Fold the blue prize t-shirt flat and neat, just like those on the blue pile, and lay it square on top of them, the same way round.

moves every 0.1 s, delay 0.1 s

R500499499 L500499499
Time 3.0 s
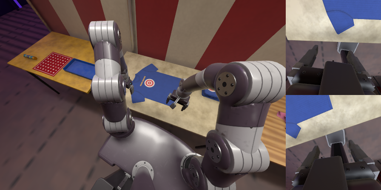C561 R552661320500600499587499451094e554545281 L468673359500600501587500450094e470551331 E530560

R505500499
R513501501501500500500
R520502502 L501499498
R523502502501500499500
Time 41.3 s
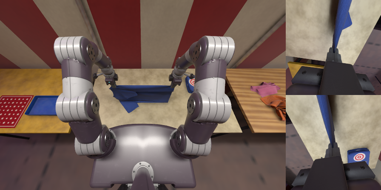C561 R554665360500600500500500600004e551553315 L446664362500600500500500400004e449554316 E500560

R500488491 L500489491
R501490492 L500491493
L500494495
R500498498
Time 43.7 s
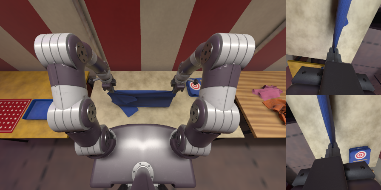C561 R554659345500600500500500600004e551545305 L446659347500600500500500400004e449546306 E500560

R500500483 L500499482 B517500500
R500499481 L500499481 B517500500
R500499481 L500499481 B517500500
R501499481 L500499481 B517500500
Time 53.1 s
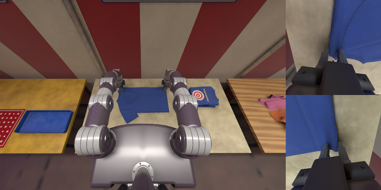C561 R555726396500600500500500600041e551628339 L446725397500600500500500400041e448629339 E500560

R500494499501500500503 L500494500500500500503
R500492498 L500492499
R500489498 L500489498
R500485497 L500484497
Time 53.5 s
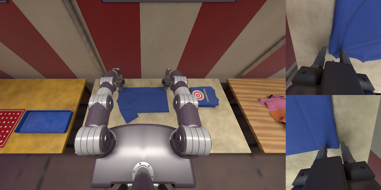C561 R555723396500600500500500600045e551626339 L446723397500600500500500400045e449628339 E500560

R500480496 L500480495
R500477492 L500477492
R500476488499500500495 L500476488500500500495
R500477482 L500477481
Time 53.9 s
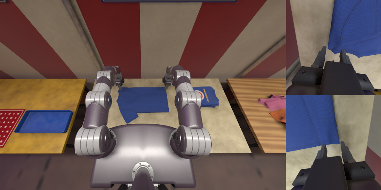C561 R555715395500600501500499600045e552615340 L446715395500600500500500400045e448616340 E500560

R500479476 L500479476
R500483470 L500483470
R499486465 L500486465
R499490463 L500489463
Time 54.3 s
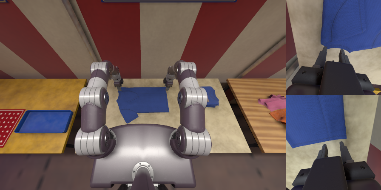C561 R555708385500600500500500600040e552599339 L446707385500600501500501400040e448599339 E500560

R500493465 L500492465
R500496477 L500496477
R500498491
hold
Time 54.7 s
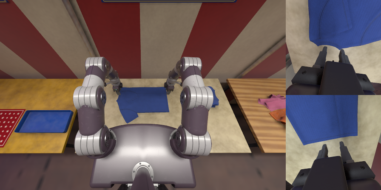C561 R555705374500600500500500600040e552589336 L446705375500600501500501400040e448589336 E500560

hold
L500499499
hold
R500499496 L501499494
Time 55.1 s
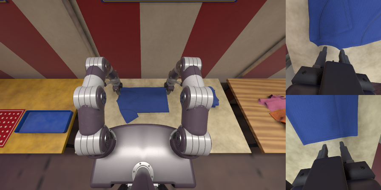C561 R555705373500600500500500600040e552589335 L446705374500600500500500400040e448589335 E500560

R500502493 L504502488
R500504489 L506504482
R500505486 L508505477
R500505483 L509505474
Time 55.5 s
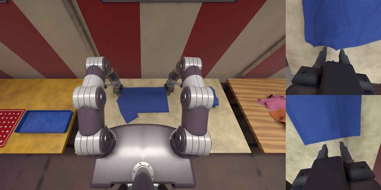C561 R555707370500600500500500600040e552589335 L448706369500600500500500400040e449588335 E500560

R500506481 L510506471
R500507480 L510507469
R501507480 L511508467
R501508479500500500497 L512508466500500500497
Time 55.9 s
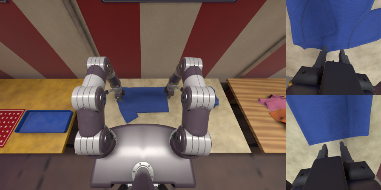C561 R555710363500600500500500600040e552588334 L452709357500600500500500400040e451587333 E500560

R500508478 L512508465
R500508478 L512508464
R500508478 L512508465
R500508478 L512508465
